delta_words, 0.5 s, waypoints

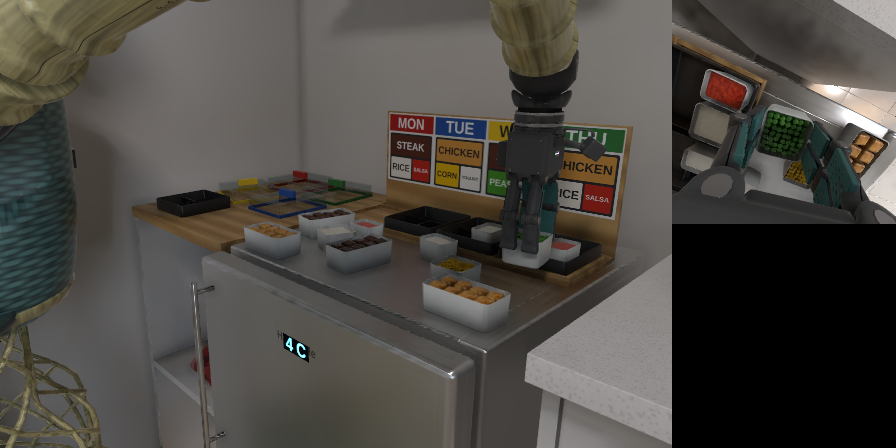R 275 228 747, 1 100 1, -62 1 -78, 56. Base. Camera 315, 0 27 96, 100 1 0

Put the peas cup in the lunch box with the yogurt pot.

R left 20 up 39 away 74 tipaway 0 close 2 B500500500
